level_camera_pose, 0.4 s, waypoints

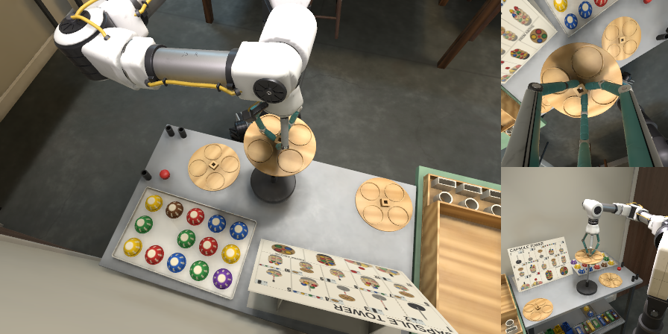R 57 594 347, 2 100 0, -17 0 99, 17, tips 0 -19 199, 7 4 197, -15 8 199. Base. Camera 879, -1 91 41, 100 1 0
R514649337502600500483500599017t500500500i500500500m500500500 B500500500

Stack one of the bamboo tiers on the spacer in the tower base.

R514684336524597494478512597002t499512496i497497499m514484493
